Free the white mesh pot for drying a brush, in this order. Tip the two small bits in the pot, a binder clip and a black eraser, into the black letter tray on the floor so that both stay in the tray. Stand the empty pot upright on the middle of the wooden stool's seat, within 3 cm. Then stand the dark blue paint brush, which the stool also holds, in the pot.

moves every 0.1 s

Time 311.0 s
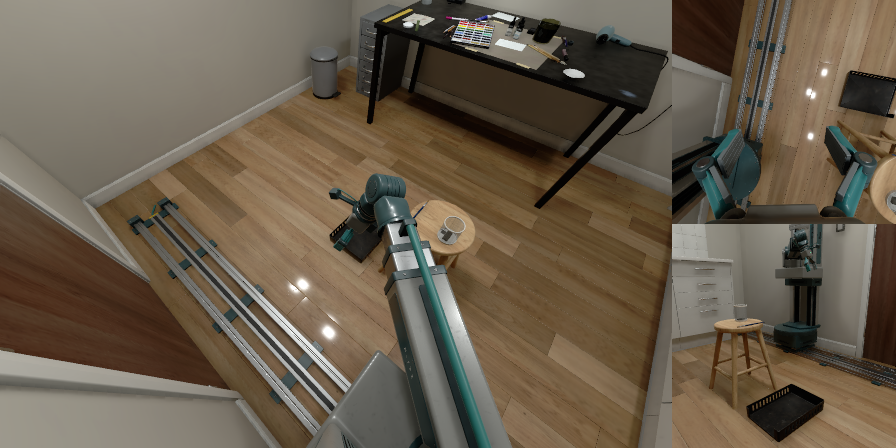C555 R508665353462592506543512589096e533614325

hold
R509503502
R522509504501502501500
R537515508502505502500
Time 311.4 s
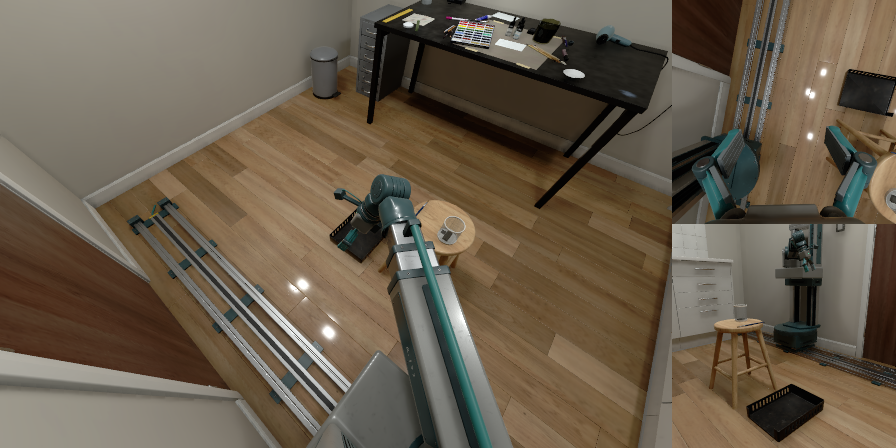C555 R512666354462592507544512589096e535615325

R547519510504509504500
R553521512506512505500
R556522512507515506500
R557522512508517505500
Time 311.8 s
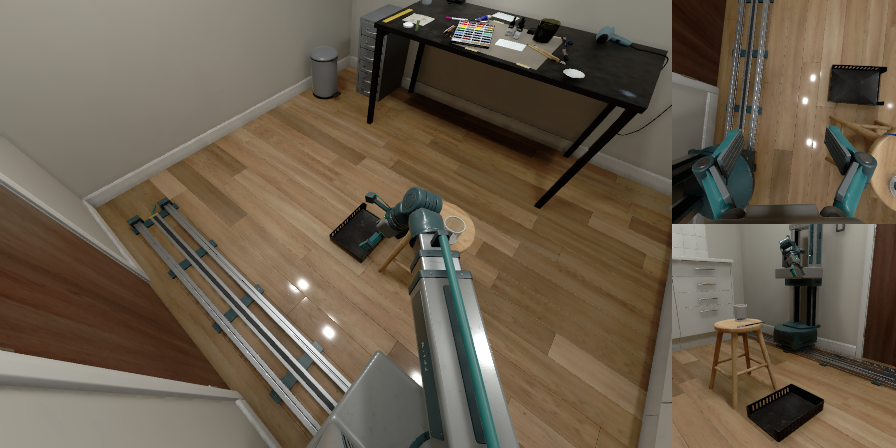C555 R531674358458588519556509582096e551622323

R558522512508518505500
R558522513508518505500
R558523513508519504500
R558523513508519504500
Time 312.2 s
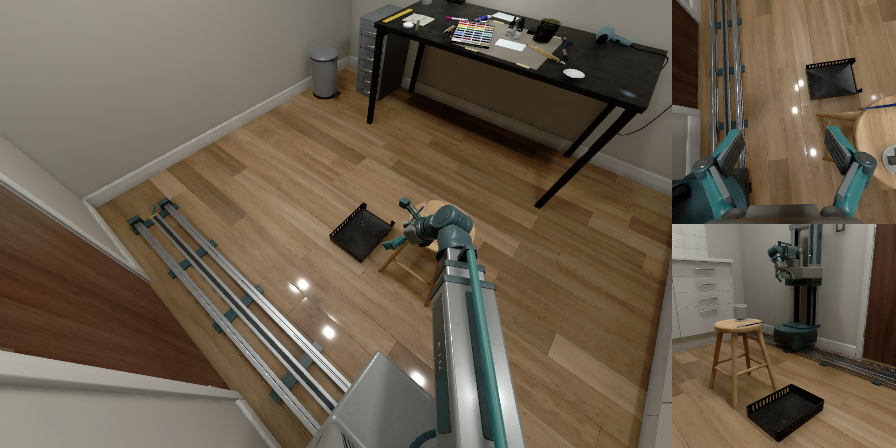C555 R552682362458583537573506568096e568631318

R558523512508520503500
R558522513508520503500
R558522513508520502500
R558522513507521501500
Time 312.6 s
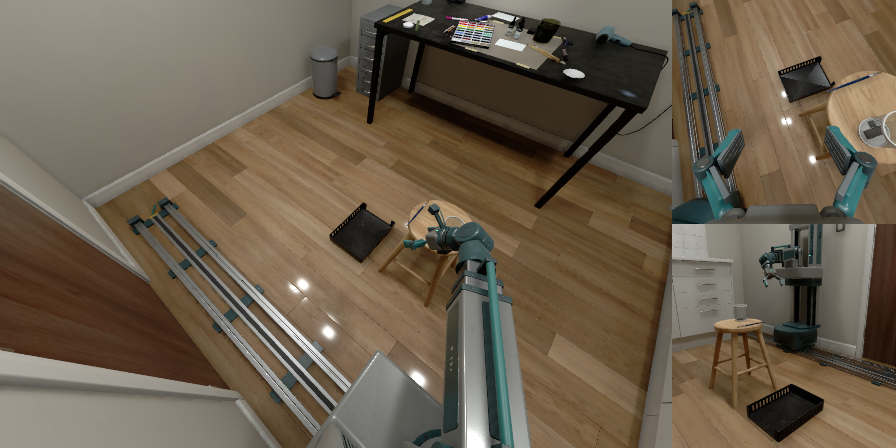C555 R572690367466577554587504549096e582640313

R558522512507521501500
R557522512507521501500
R556522512507521500500
R554522513506521500500
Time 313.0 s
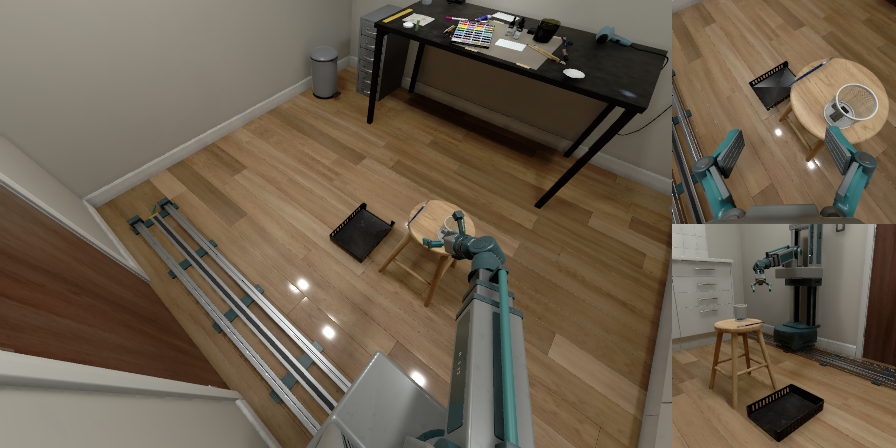C555 R593698371481571568597502525096e592649311

R552523513505520499500
R548523514505519499500
R544522516505518499500
R537522517503514499500
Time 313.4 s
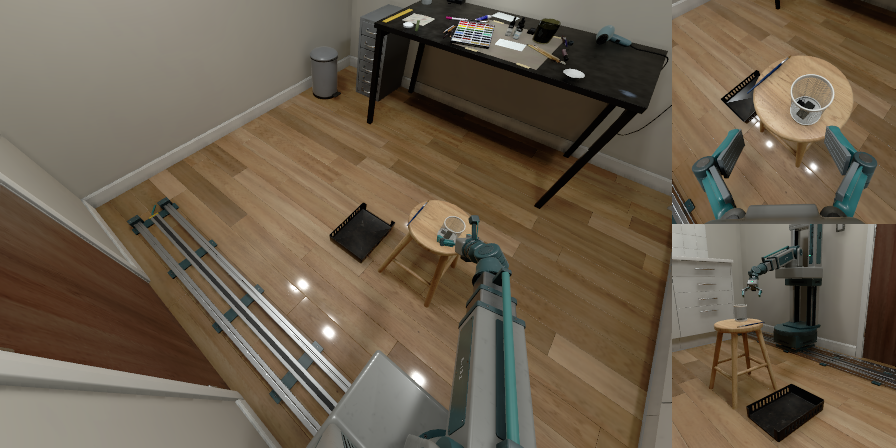C555 R610706377498567574600501502096e599659313

R531522518502510499500
R522521519501506499500
R514520519
R507514515
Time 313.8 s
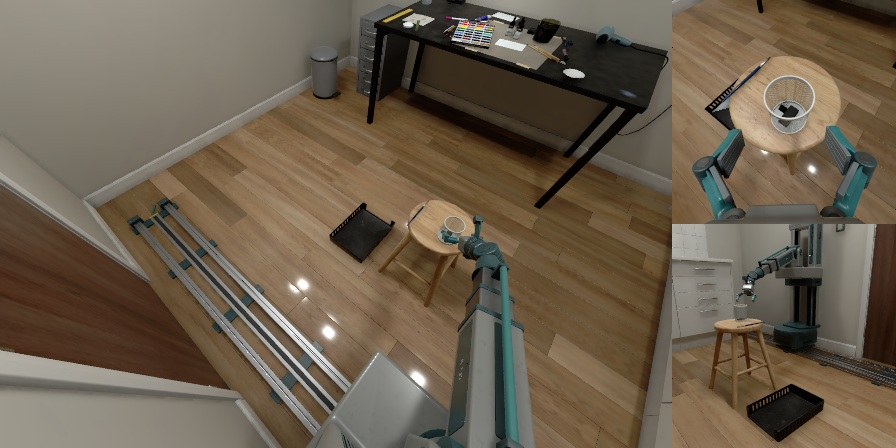C555 R618713383504566575600500495096e604666319

R502508509500501500500
hold
hold
hold
R503508506
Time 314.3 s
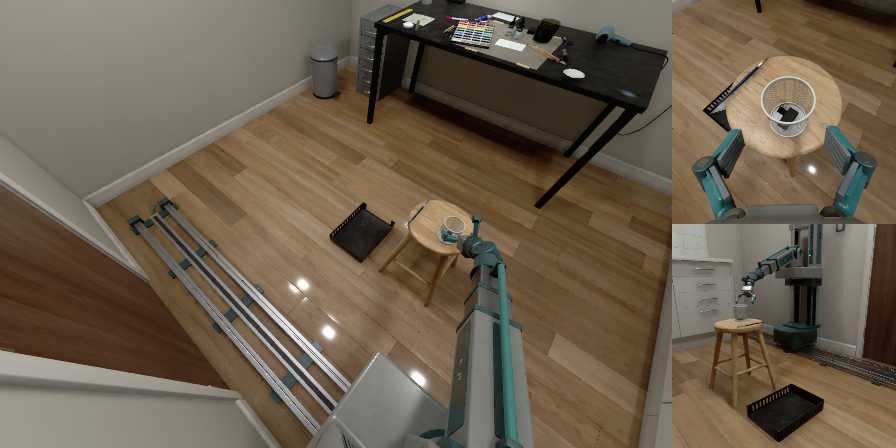C555 R618715385504566575600500494096e604668321

R506516514
R507523522
R506525526
R503523526
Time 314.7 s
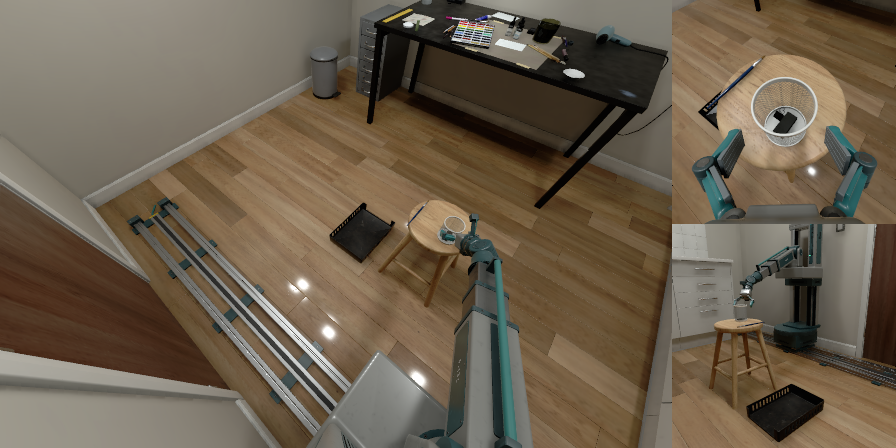C555 R620721391504566575600500494096e607674328

R502522524500500499500
R501518520
R501516518
R501512515
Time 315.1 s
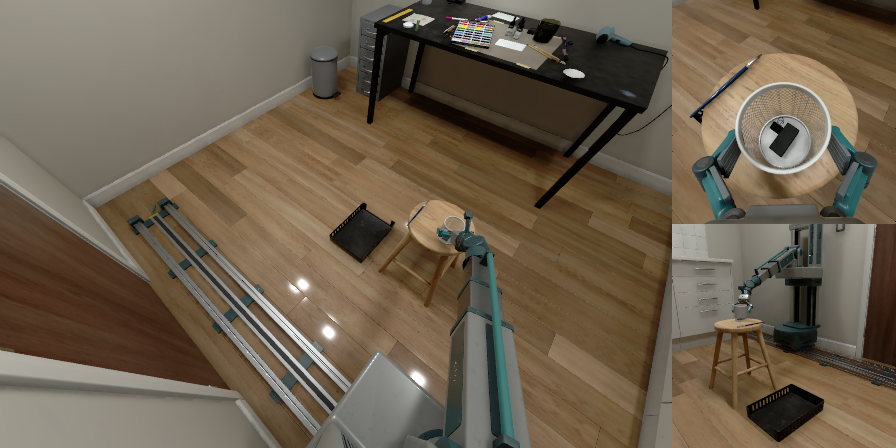C555 R620729399505566575600499494096e607681336

R501509511
R500506506
hold
R500501501
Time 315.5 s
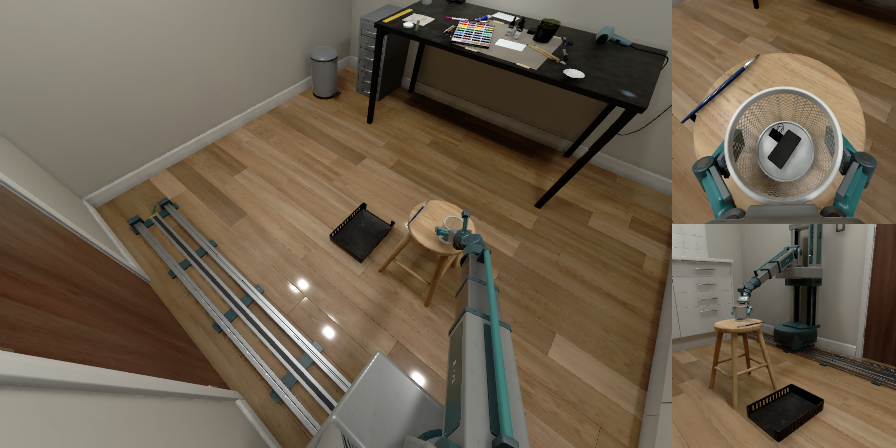C555 R620731402505566575600499494096e608683339

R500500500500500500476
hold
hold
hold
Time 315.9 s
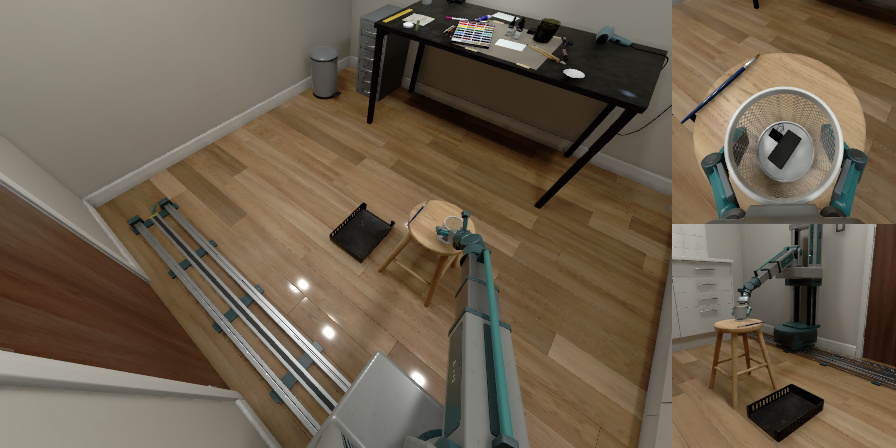C555 R620731402505566575600499494082e608683339

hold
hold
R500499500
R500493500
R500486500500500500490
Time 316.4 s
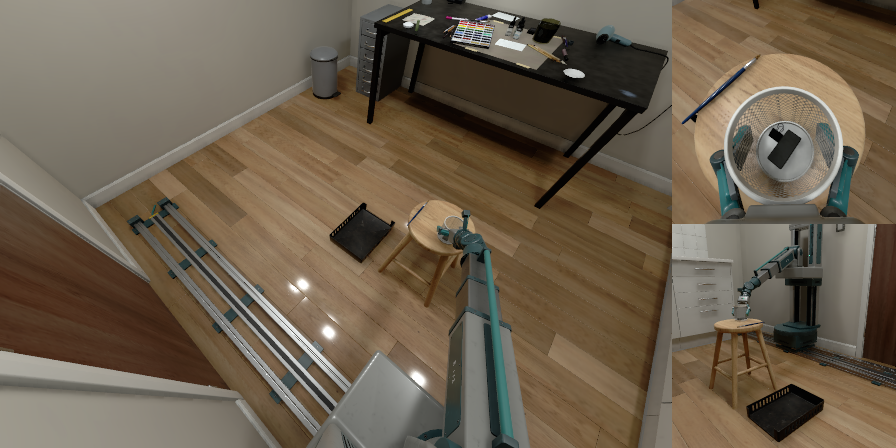C555 R620730402505566575600499494078e608683339

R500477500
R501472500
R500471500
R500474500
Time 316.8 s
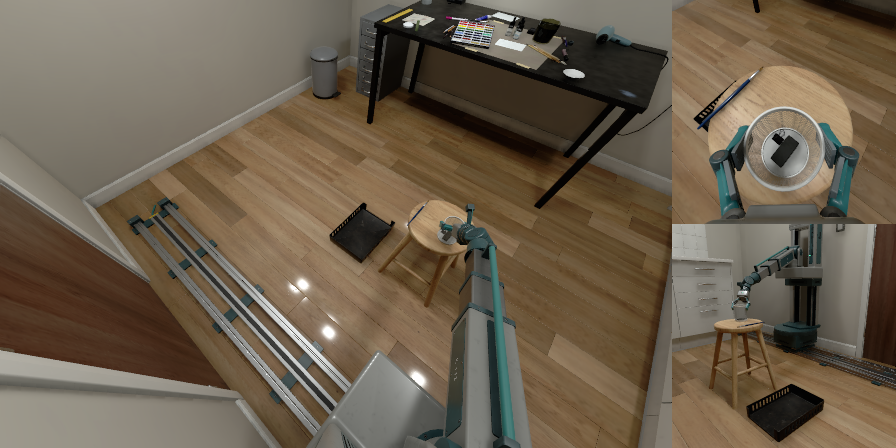C555 R621720402505566575600499494079e608675338

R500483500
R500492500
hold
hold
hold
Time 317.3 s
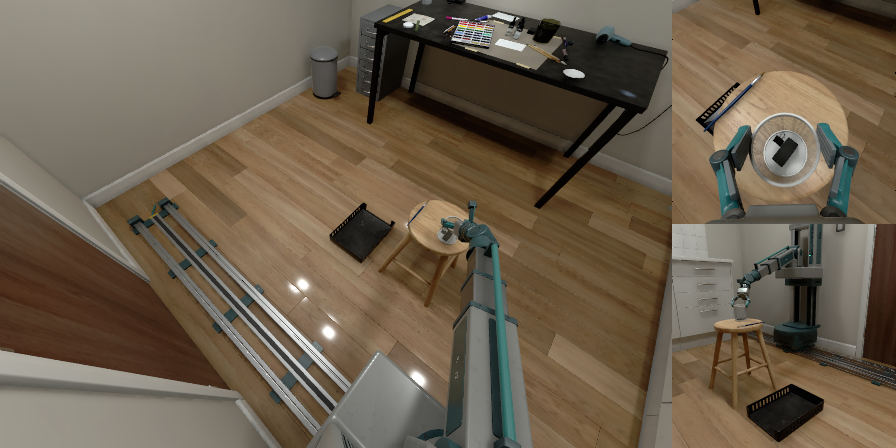C555 R620717402505566575600499494079e607671338

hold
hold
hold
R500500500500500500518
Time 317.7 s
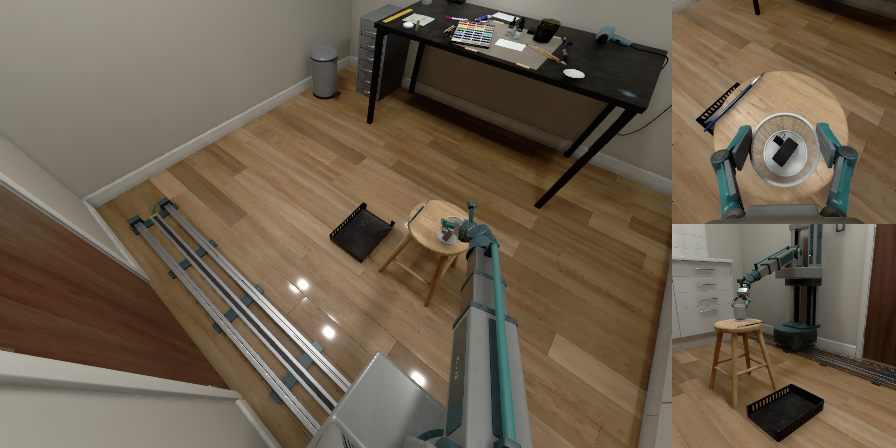C555 R620717402505566575600499494078e607671338

hold
hold
hold
hold
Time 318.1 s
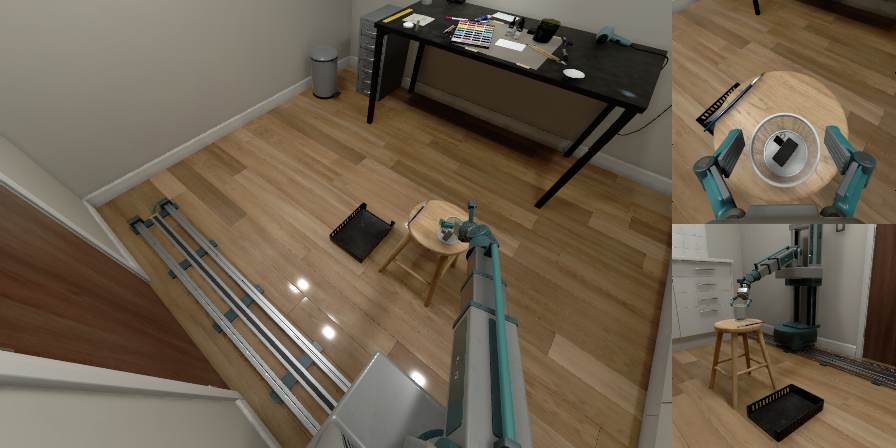C555 R620717402505566575600499494096e607671338

hold
R500506500
R500517499
R500527499500500501500
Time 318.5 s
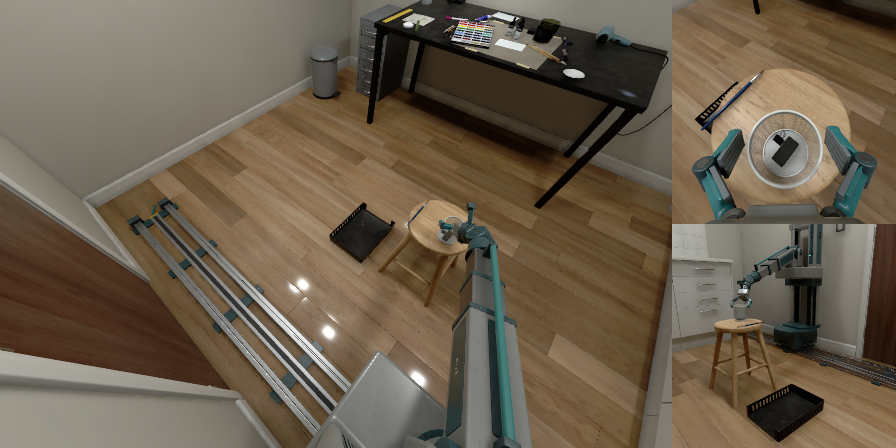C555 R620721402505566575600499494096e607673338

R501529499
R501526499
R500521499
R499515499
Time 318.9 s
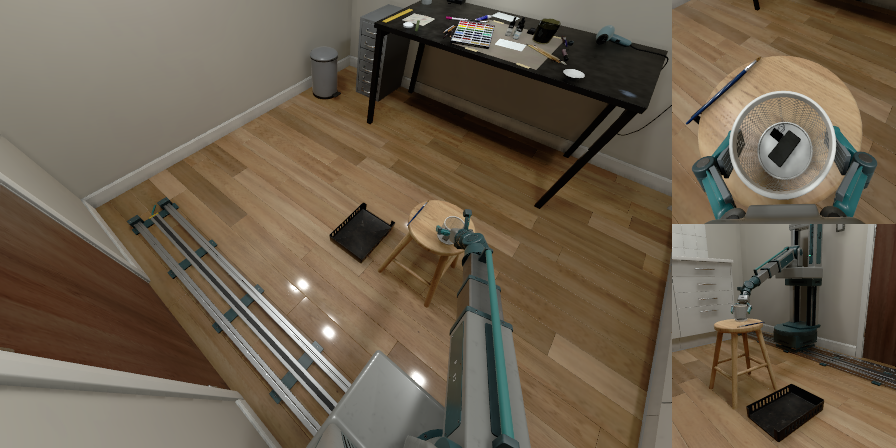C555 R621730401504566575600500494096e608681338

hold
R500502500
hold
R500500500500500500476
hold
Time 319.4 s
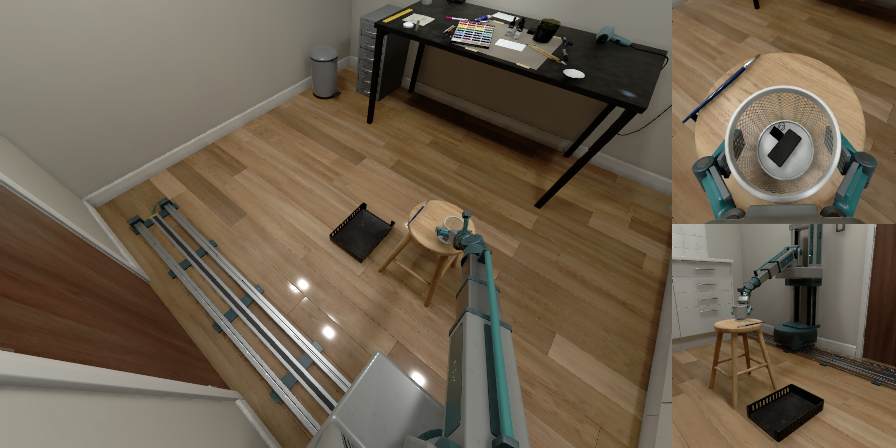C555 R621731401504566575600500494096e608683338

R500500500
hold
hold
hold
R500497500500500500492
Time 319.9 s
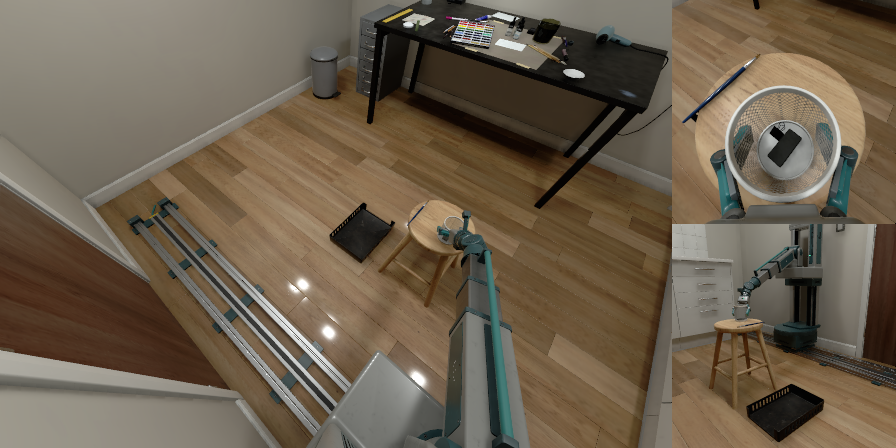C555 R621731401504566575600500494078e608683338

R500490500
R500482500
R500475500
R500472500
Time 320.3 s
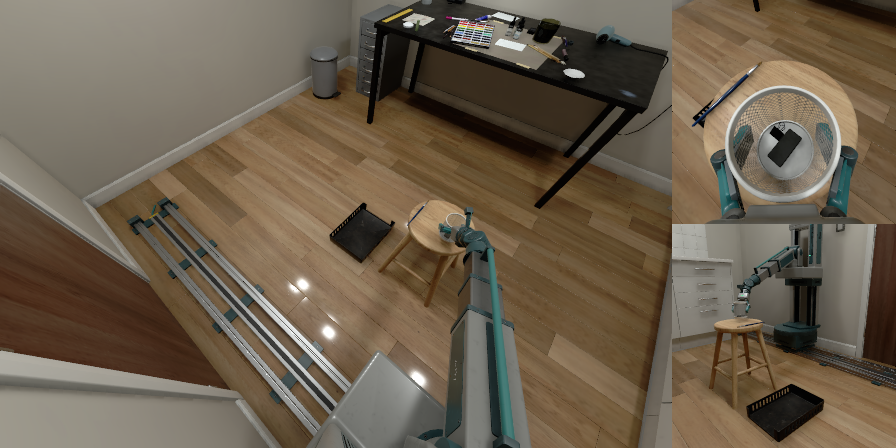C555 R621724401504566575600500494078e608678338

R500471499
R500476500
R500486500
hold
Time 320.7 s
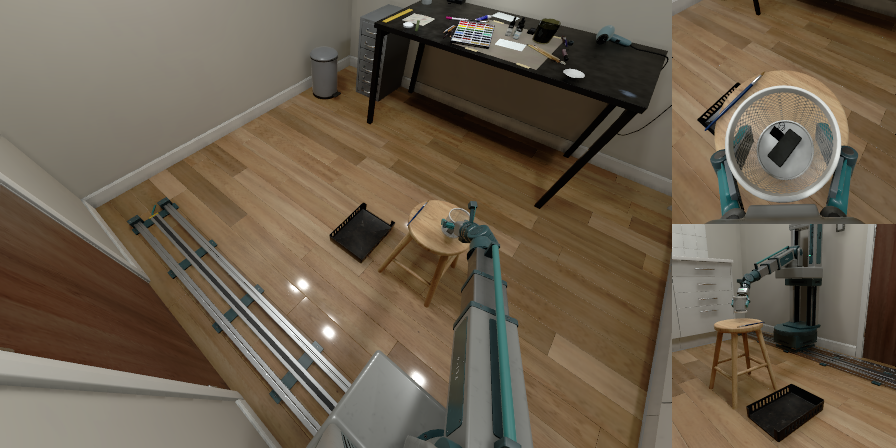C555 R621717401504566575600500494078e608671338

hold
hold
B500502500
B500507500
B500514500
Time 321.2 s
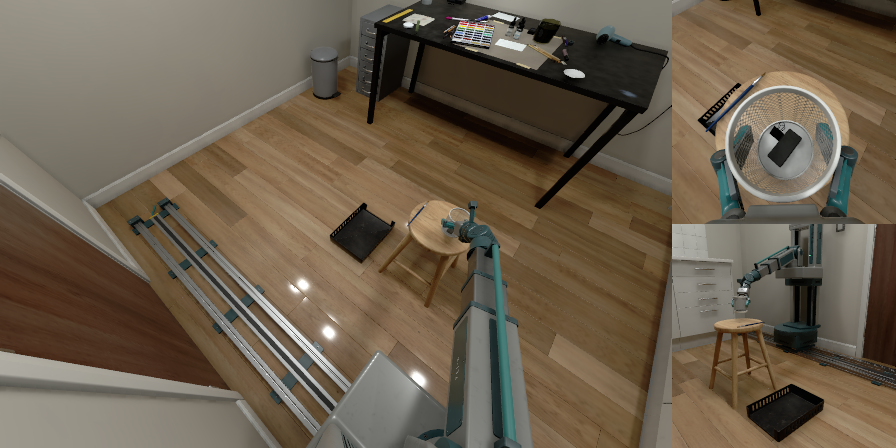C555 R620717402504565575600500494078e607671338

R500500500 B500522500
B500530501
B500537501
B500544501
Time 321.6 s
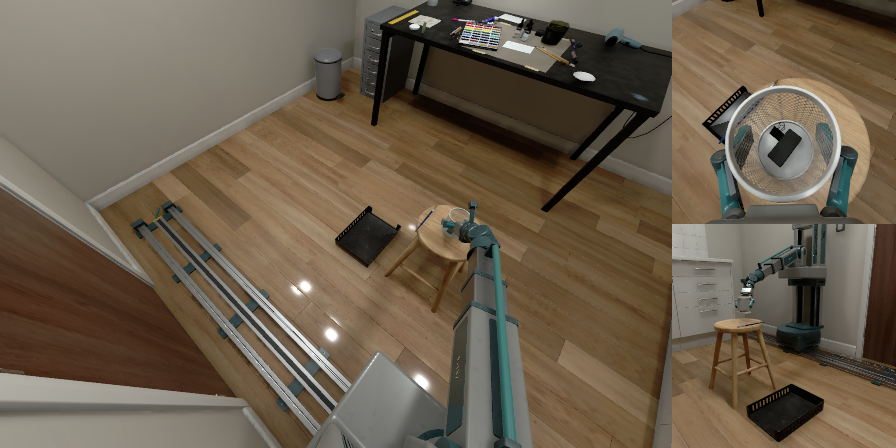C555 R616718407502566576600500497078e604672343

B500550500
B500555500
B500559501
B500563501
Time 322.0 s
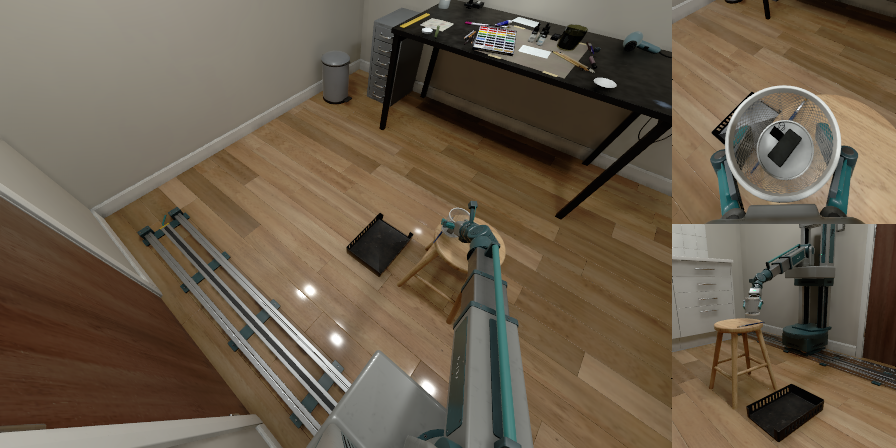C555 R616716410503566575600500495078e604670346

B500567501
B501570501
B501572501
B500573501
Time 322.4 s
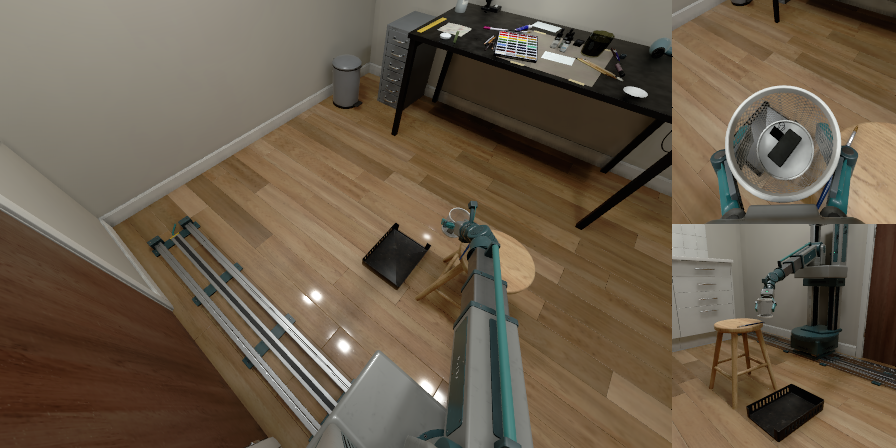C555 R615721410503566575600500496078e603674346

B500573501
B501572501
B501571501
B500568501
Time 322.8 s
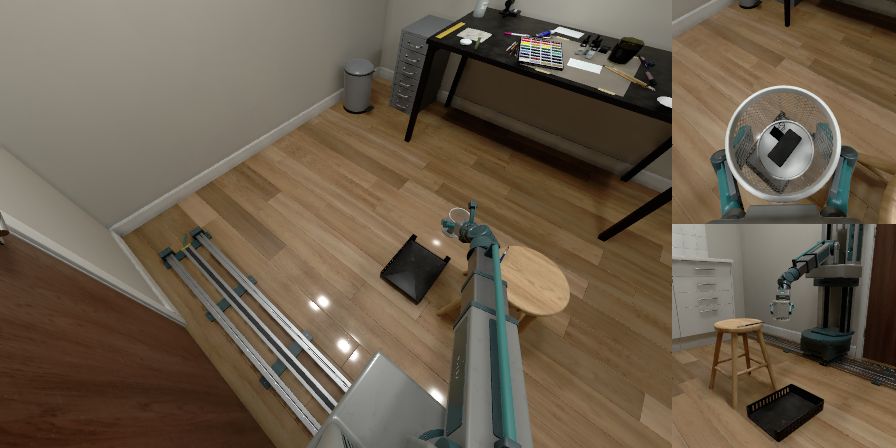C555 R618719404504566575600500495078e605673340

B500565501
B501561501
B501557500
B500552500
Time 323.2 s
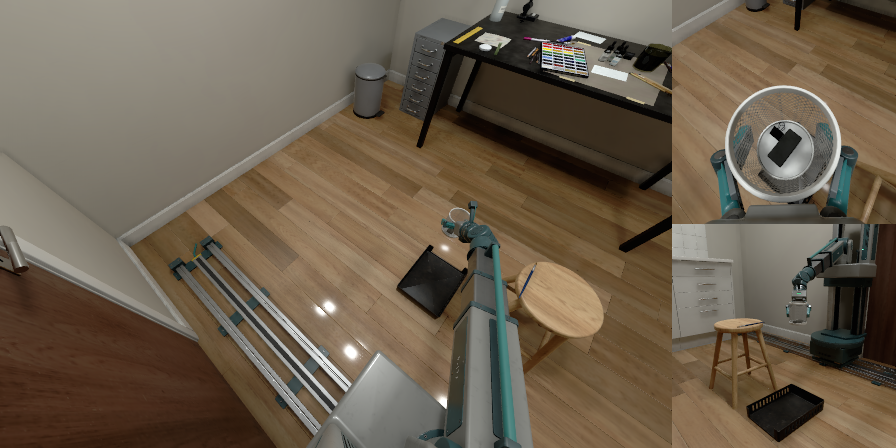C555 R616719405504566575600500495078e603672341

B500546501
B501539501
B501532500
B500525500
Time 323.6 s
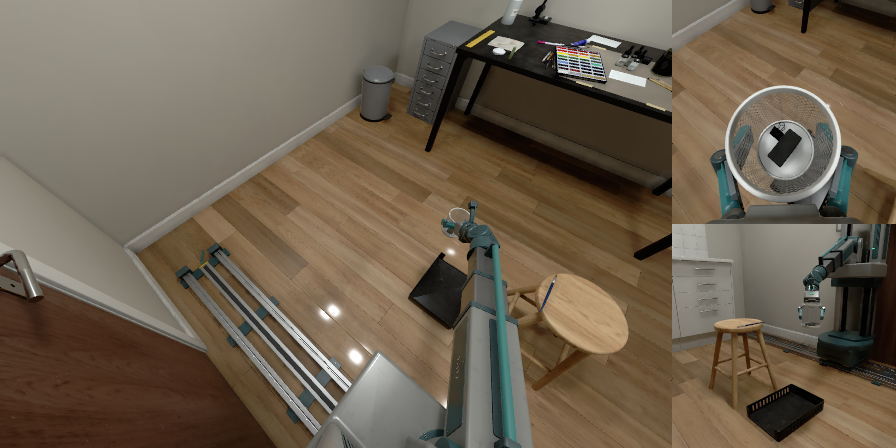C554 R620715409505566575600500494078e606669345

B500518500
B500511500
hold
hold
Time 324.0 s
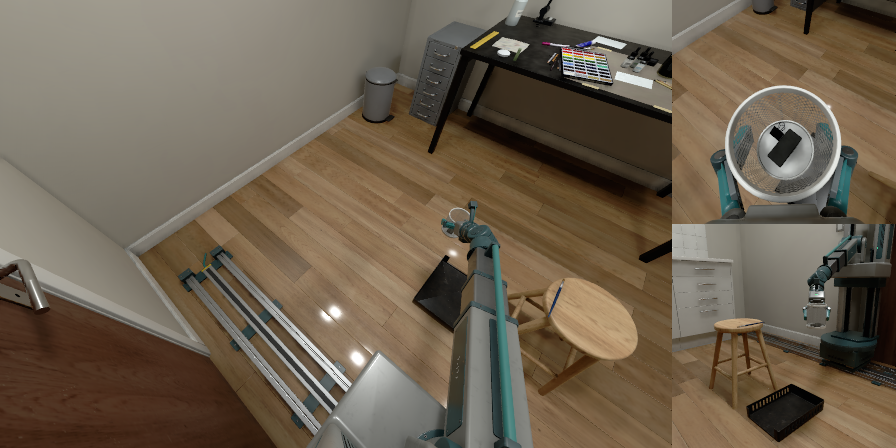C555 R619717405504566575600500494078e606671341

hold
hold
hold
R500501500
R500505500e500505500
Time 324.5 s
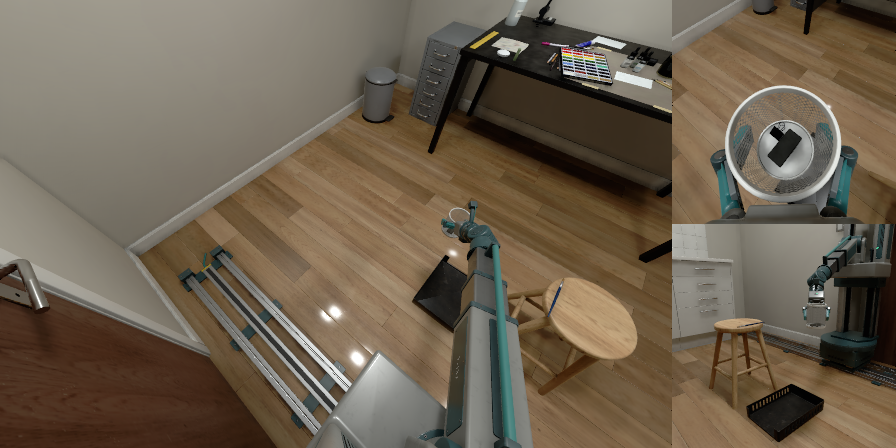C555 R619717405504566575600500494078e606671341

R500511500e500511500
R500519500e500519500
R500525500e500525500
R500531500e500531500
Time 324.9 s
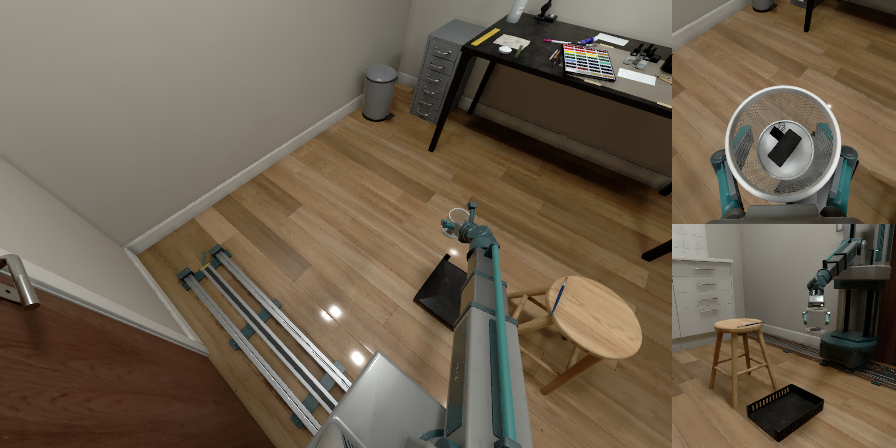C555 R622719405504566575600500494078e609673342

R500531500e500531500
R500528500e500528500
R500525500e500525500
R500524499e500524500
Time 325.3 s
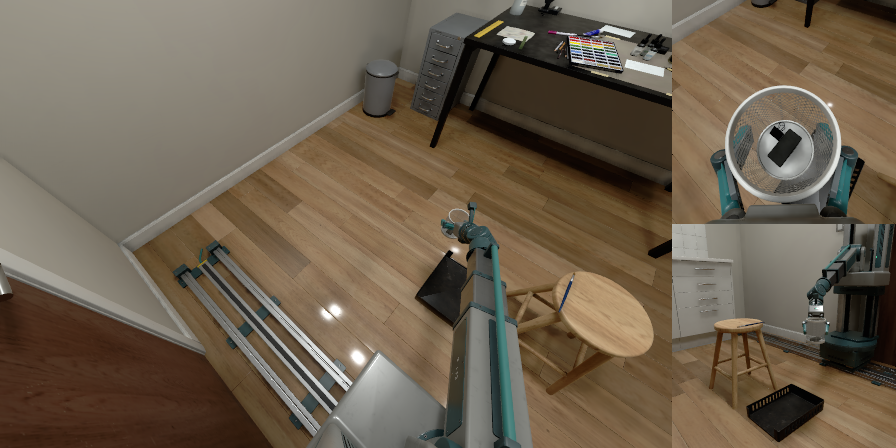C555 R619721405504565575600500495078e607675342

R500526499e500526500
R500527500e500527500
R500527500e500527500
R500525500e500525500
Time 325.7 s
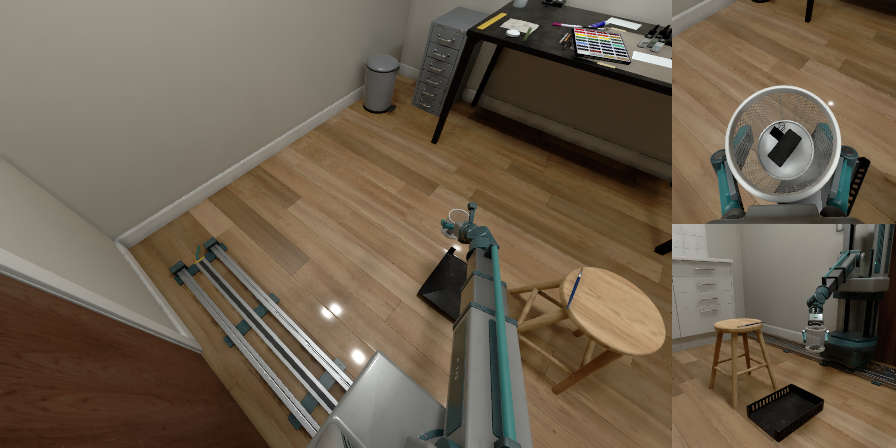C554 R623717404504566575600500494078e610671340

R500523500e500523500
R500522500e500523500
R500521500e500522500
R500517500e500519499
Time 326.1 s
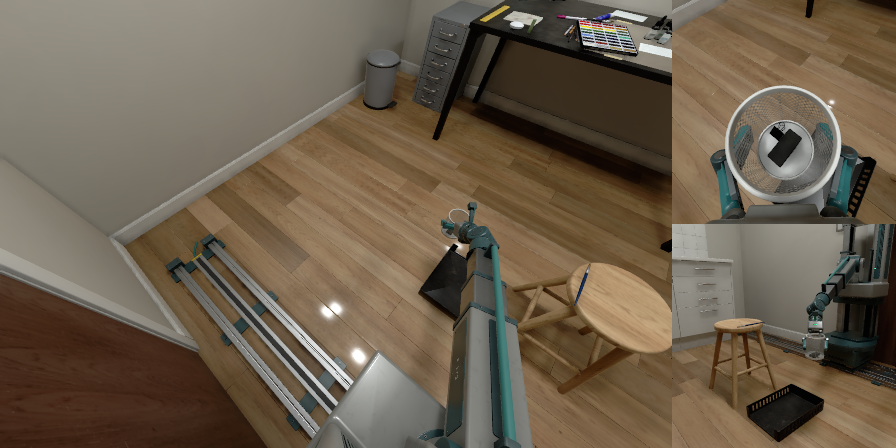C555 R618719405504566575600500495078e605672341

R500510500
R500504500
hold
hold
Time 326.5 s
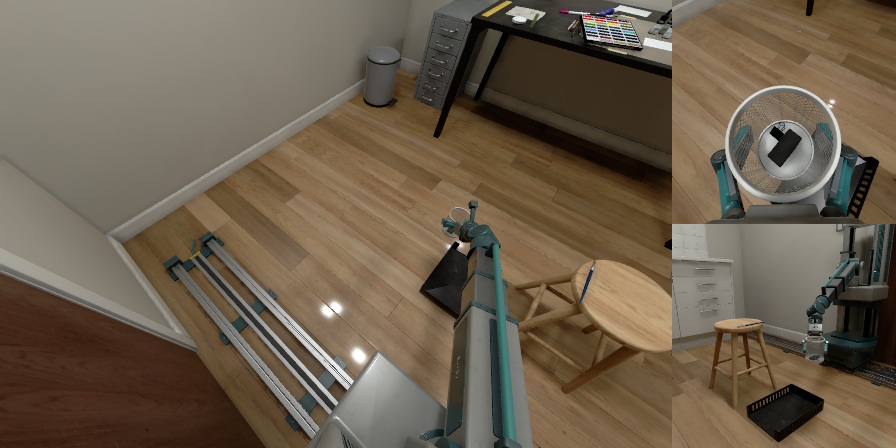C555 R621716401505566575600500494078e608670337

hold
hold
R509511496500497498500
R518522492501493496500
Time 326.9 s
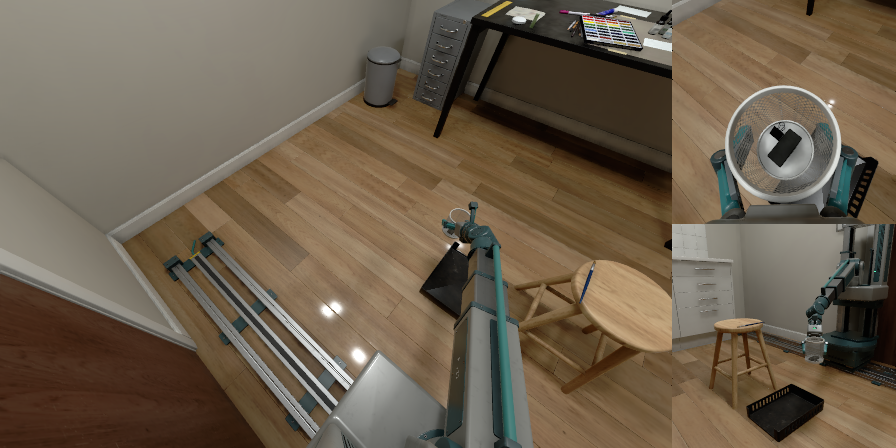C555 R623719400504566575600499495078e608671337

R523529489502488492500
R523528489503484490500
R521526490504482488500
R521526491505482487500
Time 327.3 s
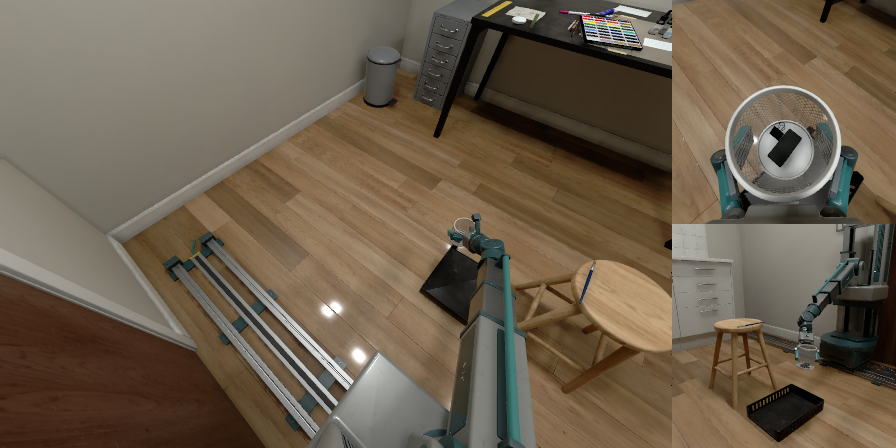C555 R630729396497562578598487514078e619682333

R521526491506483485500
R521526491507484484500
R521527490508485484500
R520526491508486484500
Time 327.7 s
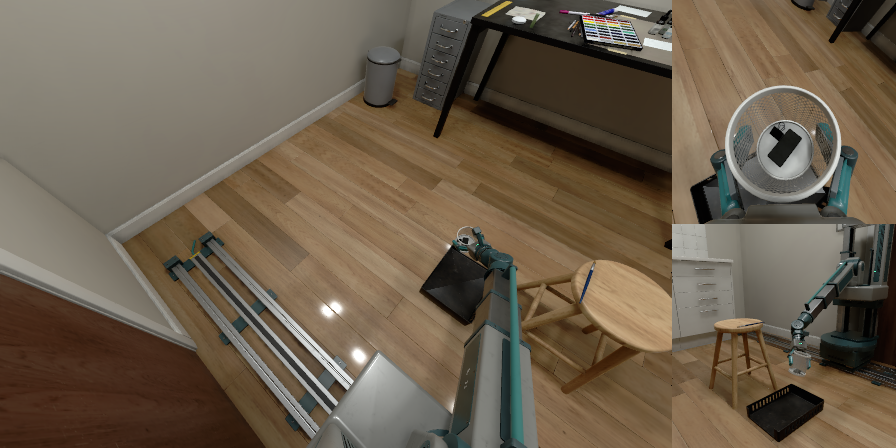C555 R638738393493556582589467531078e628693329

R520526491509487483500
R520526492509488482500
R520526492510490481500
R519526492510491480500
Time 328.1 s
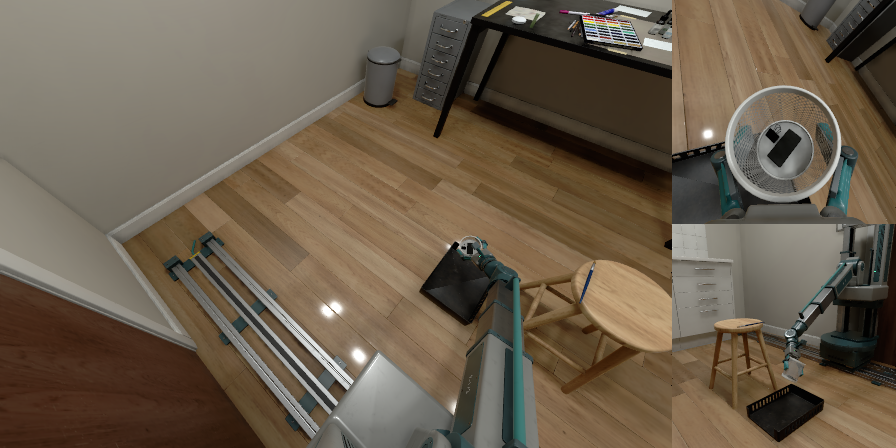C555 R645748390492548587575445537078e635705325

R519526492510493480500
R518526492509494479500
R519525492509495479500
R518525492509496478500
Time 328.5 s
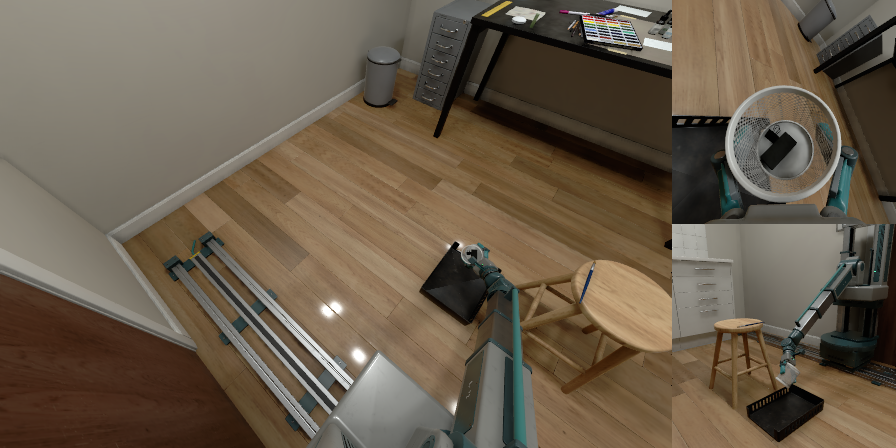C555 R652757387497539592555424534078e639718320

R517525493508498478500
R516526493507500477500
R516525493506501477500
R515525493505501477500
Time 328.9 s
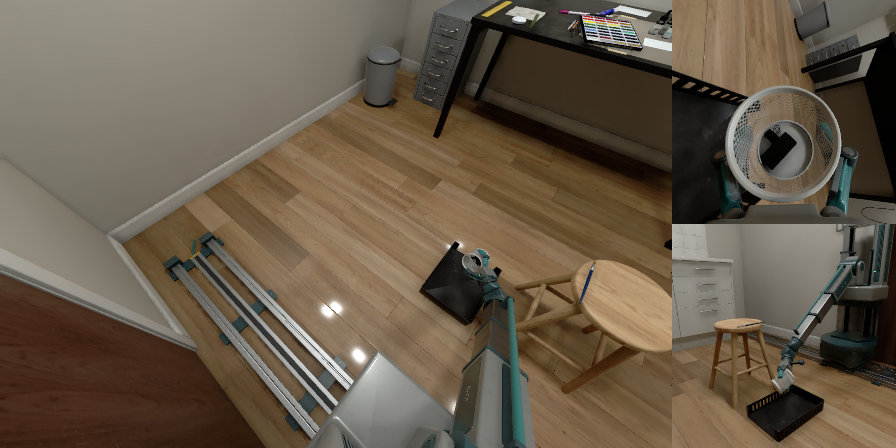C555 R658766385506530595531409527078e641731317

R515525494504502477500
R514525494503503477500
R513525495502505477500
R512525495501505478500
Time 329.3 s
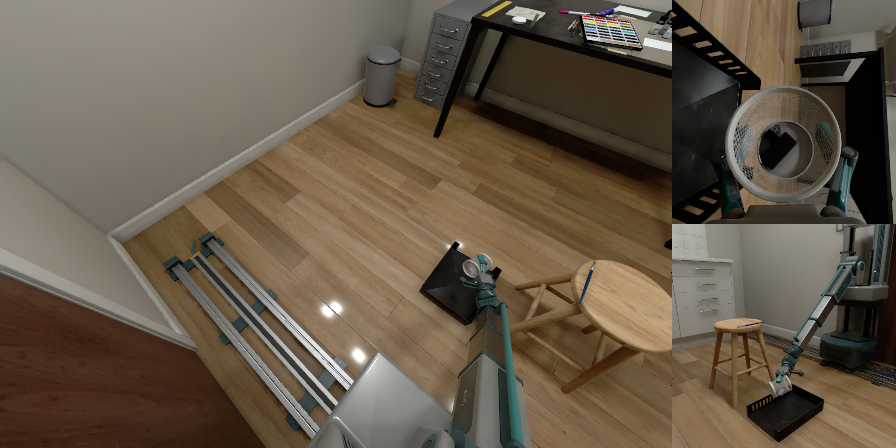C555 R663775383517524596506403523078e640743315

R510523496500505479500
R508521496499505480500
R504515497498503481500
R500508498497501482500
